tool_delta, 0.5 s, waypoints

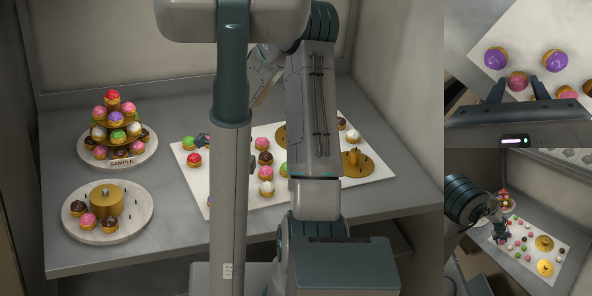R 50 1042 1179, 8 100 -3, 27 0 96, 52. Camera 1068, 1 61 79, 100 -1 0

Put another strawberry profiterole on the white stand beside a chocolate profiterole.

R500500500500500500486
